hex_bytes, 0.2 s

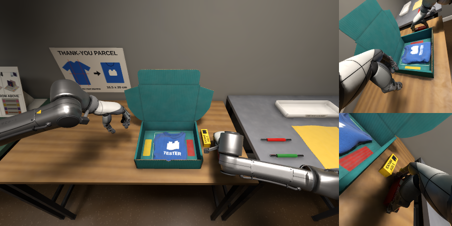R 248 621 413, 21 98 0, 4 -1 100, 92, tips 10 -2 135, 25 101 137, 6 110 135, -12 109 131. L -212 454 410, 0 100 0, -77 0 -64, 37, tips 14 -24 134, 25 -78 135, 7 -78 135, -12 -78 132. Base. Head 0 42. Camera 1445, 0 67 74, 100 0 0

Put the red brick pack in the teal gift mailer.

7FE8017F28008008004228008008008007F4803800800800800800800800800800800800800A26800800800800800800800800800800800800800800800800800
